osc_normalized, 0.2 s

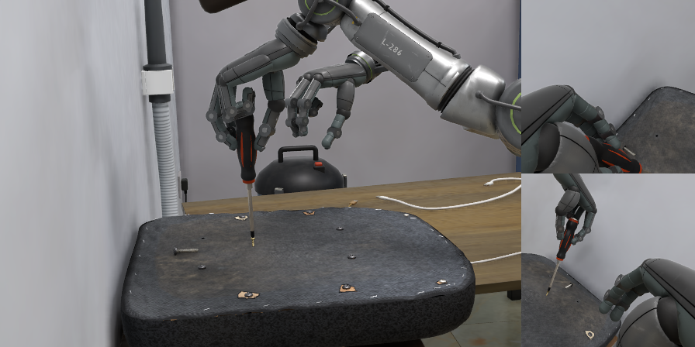R 828 -82 375, 27 41 -87, 70 54 47, 44, tips 18 24 148, 28 86 149, 8 86 149, -12 48 79, -26 47 71. L 905 179 418, 9 1 -100, -99 9 -9, 19, tips 16 -37 147, 28 -71 148, 7 -75 149, -12 -49 69, -25 -49 62. Camera 677 1450 672, 16 -96 -23, -99 -15 -4

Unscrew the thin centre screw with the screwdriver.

[0.000, 0.000, 0.000, 0.000, 0.000, 0.000, 0.22, 0.000, 0.000, 0.000, 0.000, 0.000, 0.000, 0.000, 0.000, 0.000, 0.000, 0.000, 0.000, 0.000, 0.000, 0.000, -0.059, 0.007, -0.003, -0.024, 0.000, 0.554, 0.94, 0.000, 0.000, 0.000, 0.000, 0.000, 0.000, 0.000, 0.000, 0.000, 0.000, 0.000, 0.000, 0.000, 0.000, 0.000]
